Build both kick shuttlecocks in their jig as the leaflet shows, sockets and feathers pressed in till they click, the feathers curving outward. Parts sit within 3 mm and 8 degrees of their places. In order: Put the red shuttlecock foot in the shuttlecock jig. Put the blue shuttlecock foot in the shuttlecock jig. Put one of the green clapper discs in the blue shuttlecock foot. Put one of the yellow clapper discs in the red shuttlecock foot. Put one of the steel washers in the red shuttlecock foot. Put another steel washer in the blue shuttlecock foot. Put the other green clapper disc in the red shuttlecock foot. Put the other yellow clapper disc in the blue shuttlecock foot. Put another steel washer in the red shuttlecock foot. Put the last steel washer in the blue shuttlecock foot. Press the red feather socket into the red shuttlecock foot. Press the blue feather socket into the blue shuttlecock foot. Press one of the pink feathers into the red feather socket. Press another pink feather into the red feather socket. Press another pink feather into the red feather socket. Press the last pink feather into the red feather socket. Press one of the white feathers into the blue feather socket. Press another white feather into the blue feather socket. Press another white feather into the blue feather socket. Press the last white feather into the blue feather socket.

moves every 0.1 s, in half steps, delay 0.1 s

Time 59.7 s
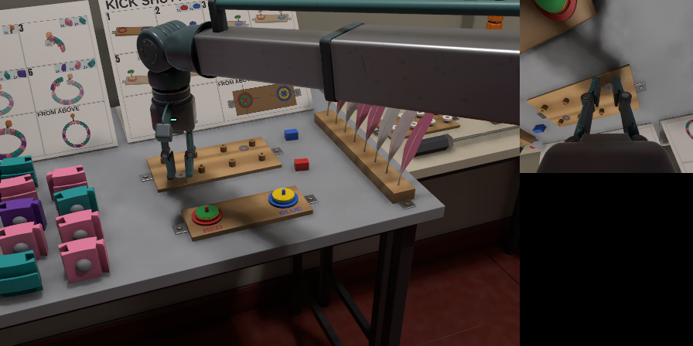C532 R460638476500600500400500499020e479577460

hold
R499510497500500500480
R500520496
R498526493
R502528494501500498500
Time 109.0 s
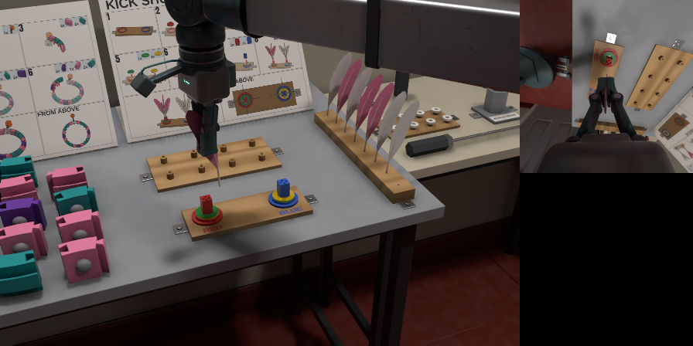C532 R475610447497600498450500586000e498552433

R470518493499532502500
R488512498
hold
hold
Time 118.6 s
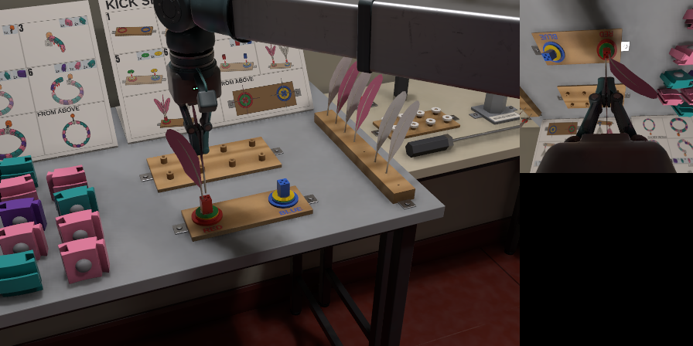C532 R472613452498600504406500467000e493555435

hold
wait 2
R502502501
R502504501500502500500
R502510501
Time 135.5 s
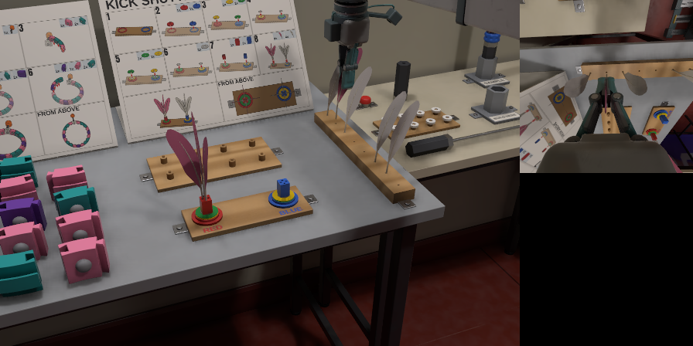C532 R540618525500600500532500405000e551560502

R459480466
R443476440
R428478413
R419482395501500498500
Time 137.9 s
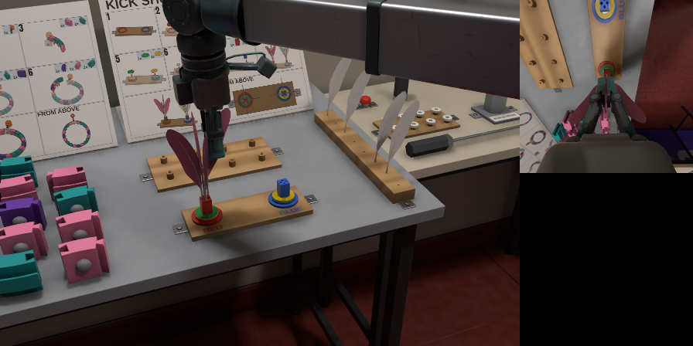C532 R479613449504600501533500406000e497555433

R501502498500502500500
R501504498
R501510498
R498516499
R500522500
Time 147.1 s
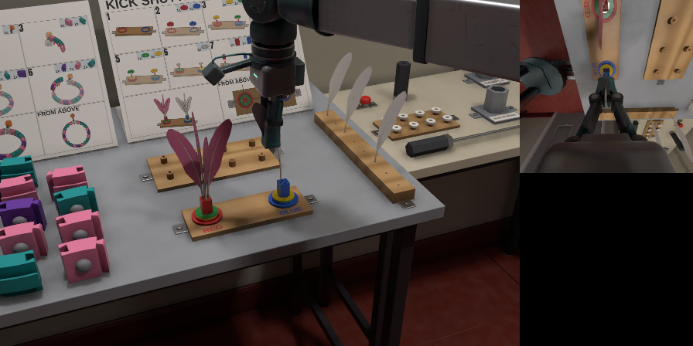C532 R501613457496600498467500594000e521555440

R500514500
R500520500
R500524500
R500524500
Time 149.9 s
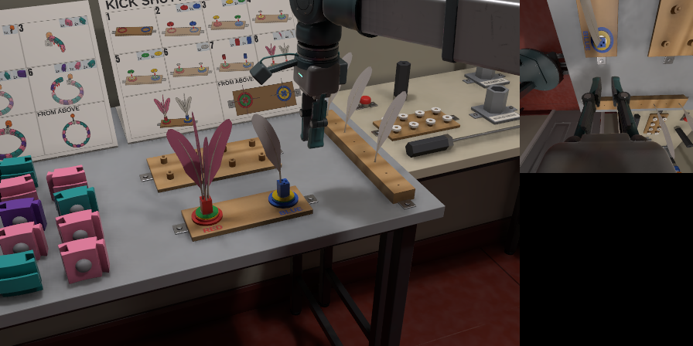C532 R523617468497600499467500594017e542558450

R616532573
R611538569
R604534558503500497500
R593526547
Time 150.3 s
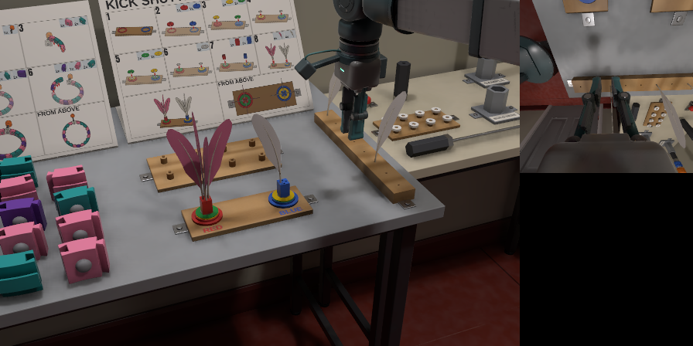C532 R541621479499600499467500594017e556562459

R575516532
R554508522501500498500
R532504512
R515502506
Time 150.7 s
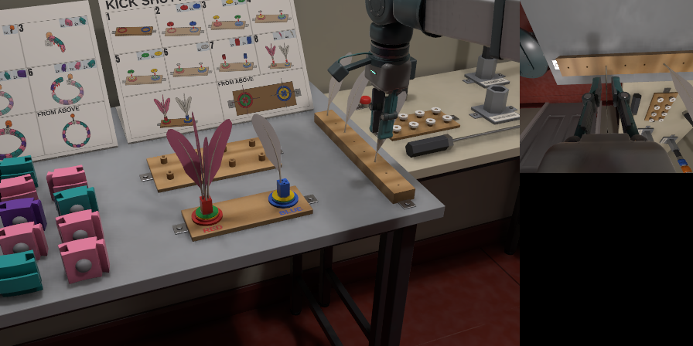C532 R553624485499600500467500594017e565564463

hold
hold
hold
hold
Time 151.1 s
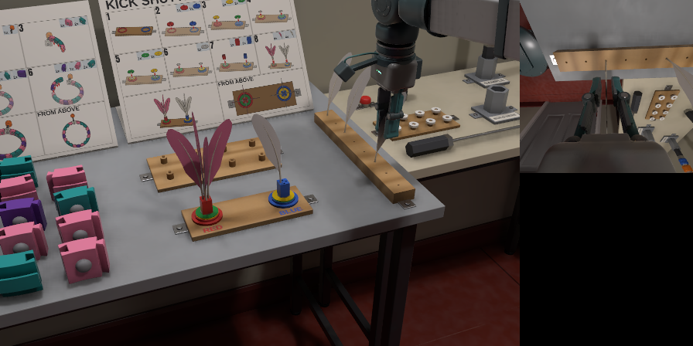C532 R554624485500600500467500594017e565564463

R500500500500500500483
hold
hold
hold
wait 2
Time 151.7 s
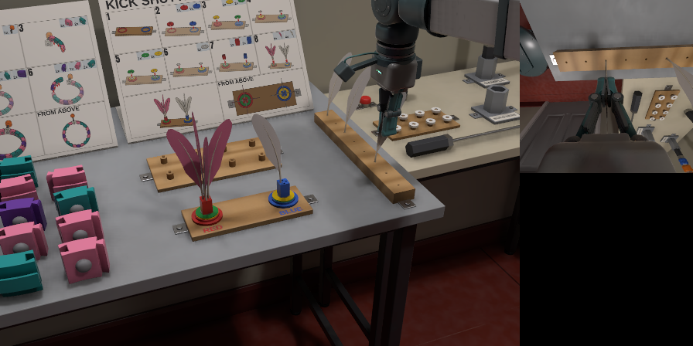C532 R554624485500600500467500594000e565564463

hold
hold
R500488500
R500466500
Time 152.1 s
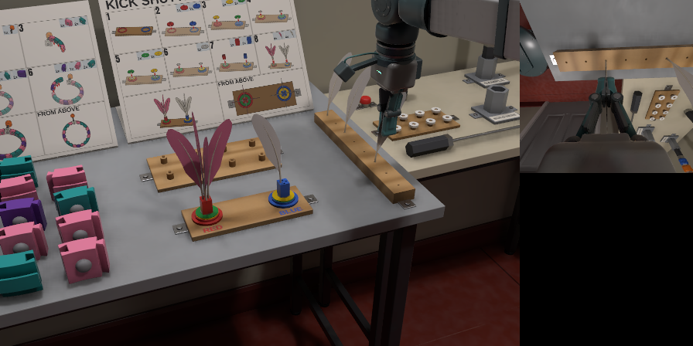C532 R554624485500600500467500594000e565564463

R500456500
R500464500
hold
hold
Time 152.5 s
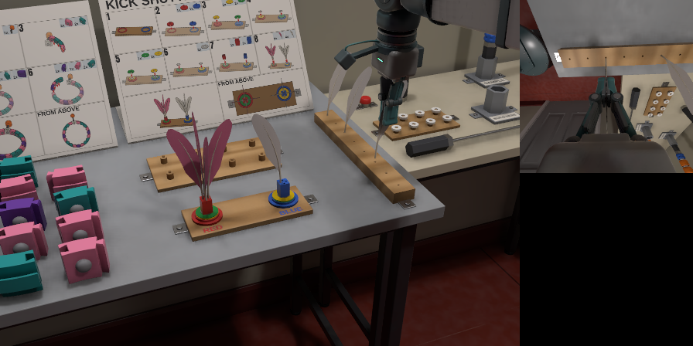C532 R554618485500600500467500594000e565559463

hold
hold
R491494497500498500500
R476486491500490500500
R448476479500468500500
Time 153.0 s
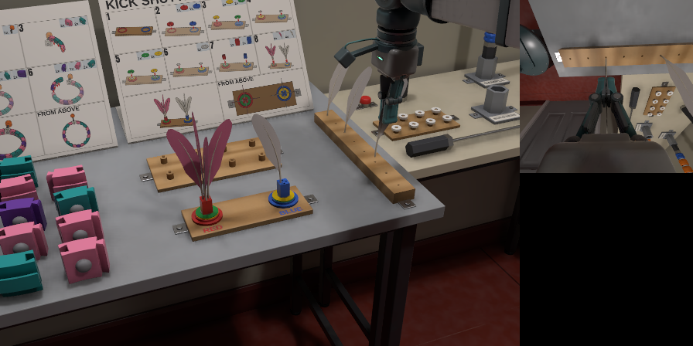C532 R553617485500600500466500594000e564559462

R419470466501442498500
R393470454501410498500
R377474446501388498500
R369478440503374499500
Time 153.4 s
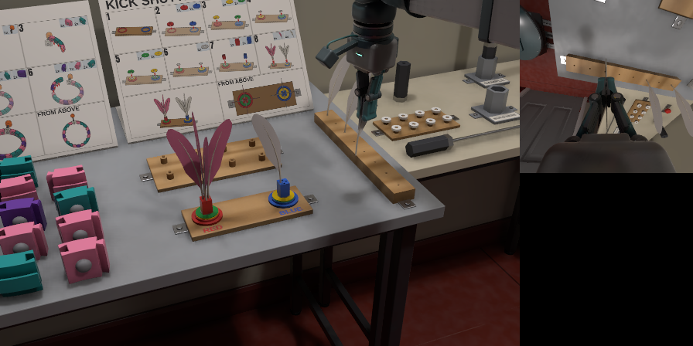C532 R538613478501600501432500573000e551555457

R363480438503368499500
R364484436503366499500
R367490440503368499500
R384502446502386501500
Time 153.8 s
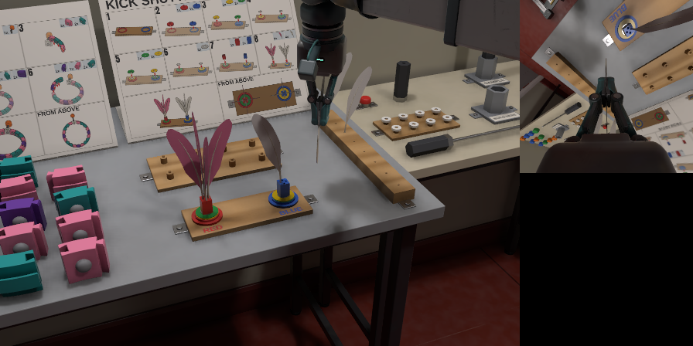C532 R520610470501600503402500518000e537553450

R407510457502408501500
R440516473501442503500
R469516486499468502500
R487512495
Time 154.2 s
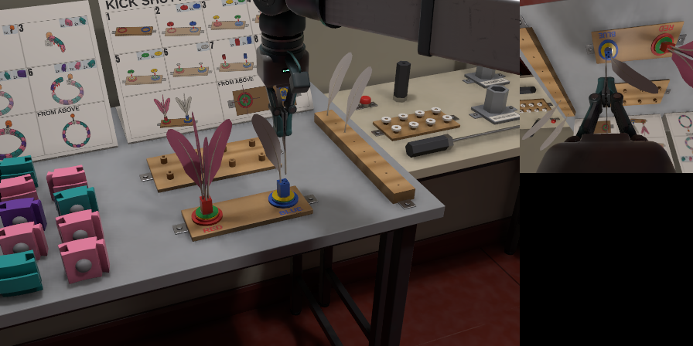C532 R505612463499600504404500471000e524553444

R496506499500496500500
hold
hold
hold
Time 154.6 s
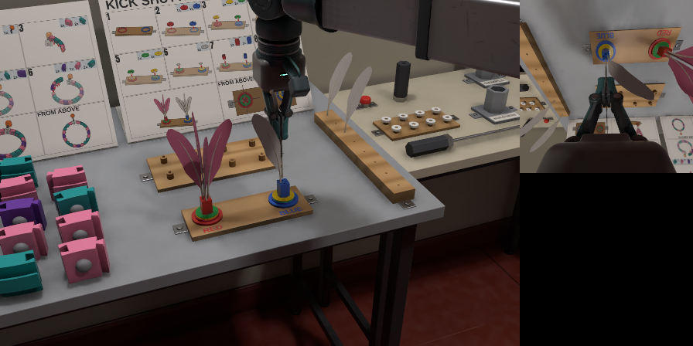C532 R504613463499600504405500467000e523555443

R500502500500498500500
R499506502
R499510502
R499516502500498500500
R500522500
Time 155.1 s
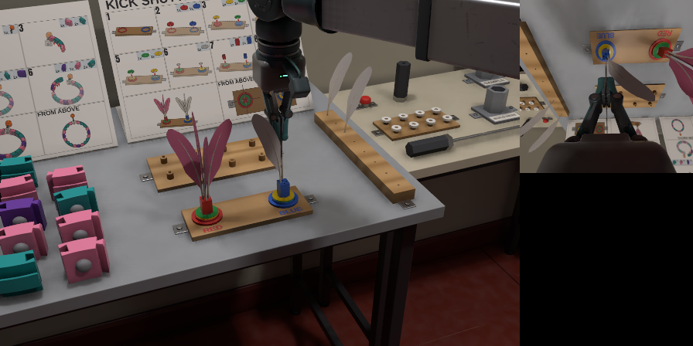C532 R504613463499600503406500467000e523555443

R500526500
R500524500
R500520500
R500512500
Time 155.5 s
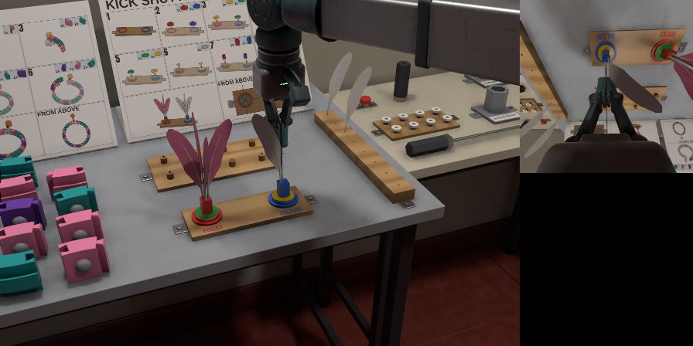C532 R504617463499600503406500466000e522559444

hold
R500504500500502500500
R500500500
hold
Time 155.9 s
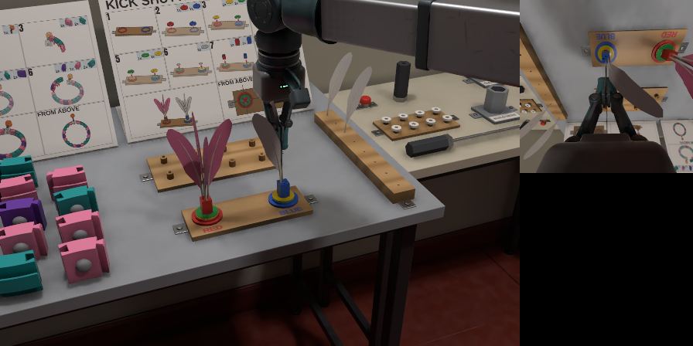C532 R504618463499600503406500466000e522559444

R500498500
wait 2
R500500500
R500500500500500500511
hold
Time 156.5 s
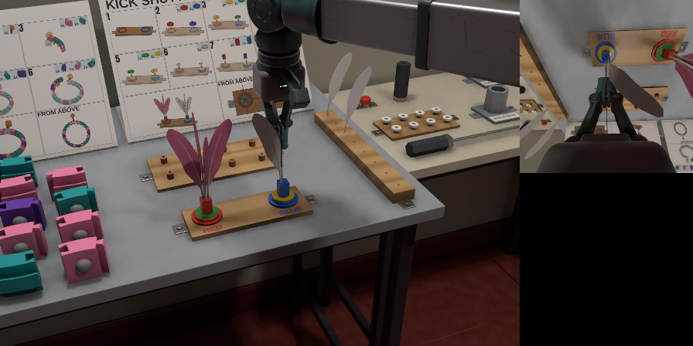C532 R504617463499600504406500467000e523559443

hold
hold
hold
hold
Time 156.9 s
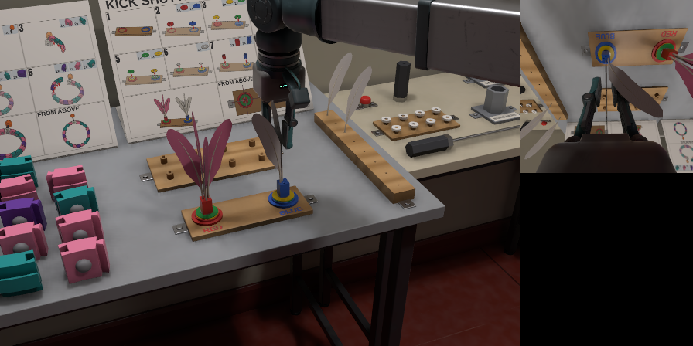C532 R504617463499600504406500467017e522559443

R499500502
R497500509
R492500522
R485500546
R478500564
R479494580500492500500
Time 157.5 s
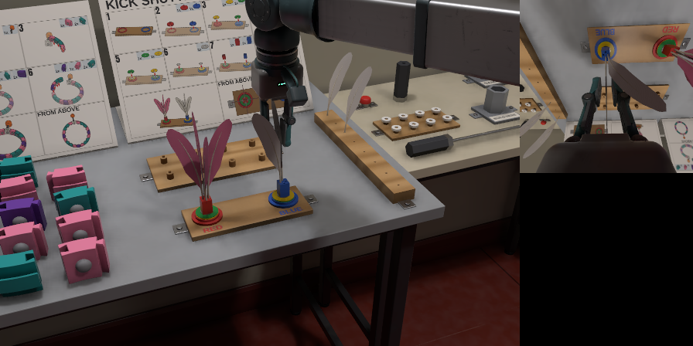C532 R503617467499600504406500467017e520559449

R488486585500480500500
R513472586500452500500
R537462584498424499500
R562470585498398499500
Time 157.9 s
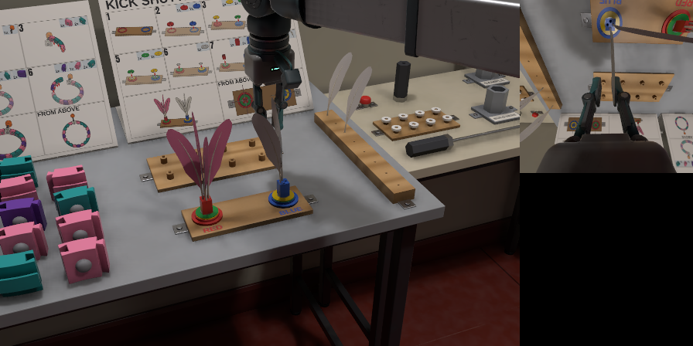C532 R502615481498600503411500454017e520556462

R579488587499382497500
R591516589499374497500
R594538591499370497500
R598550592500370496500
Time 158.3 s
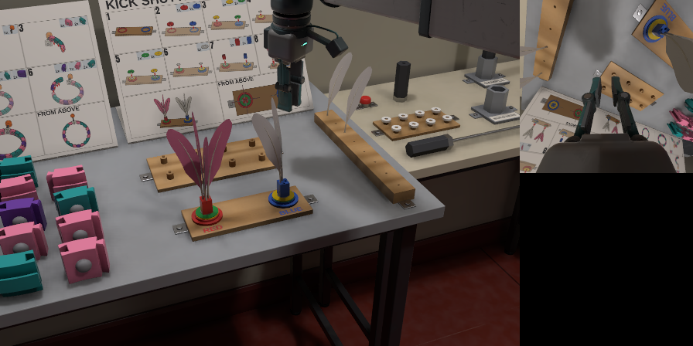C532 R514613494498600501456500410017e531556475

R599552590501376496500
R599546579501396496500
R597538566501422498500
R590526551501452498500
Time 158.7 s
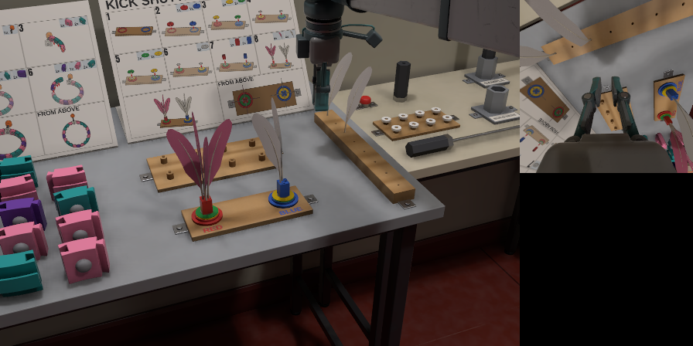C532 R528621507499600500512500401017e541562485

R582518537
R563510526
R543506516
R524502509
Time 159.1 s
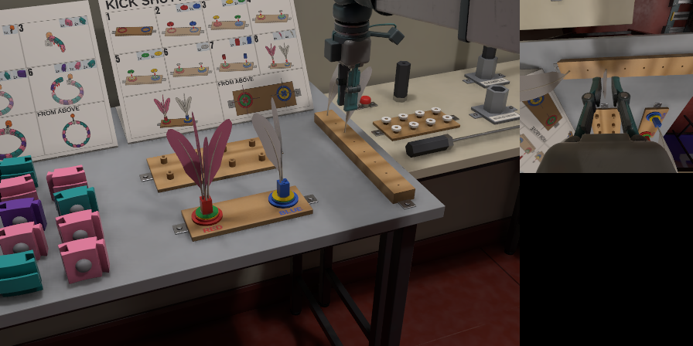C532 R542624514500600500533500405017e553565492

hold
hold
hold
hold
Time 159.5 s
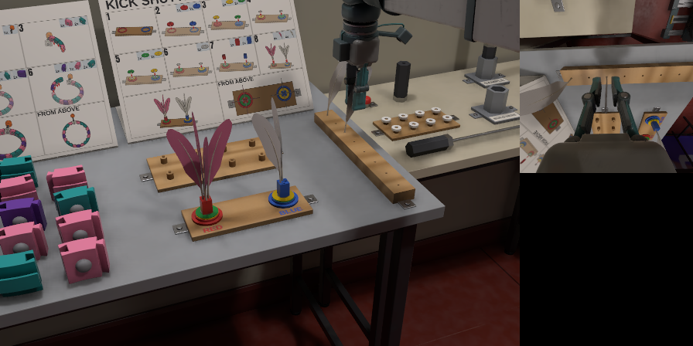C532 R544624515500600500533500406017e554565492

R500500500500500500483
hold
hold
hold
hold
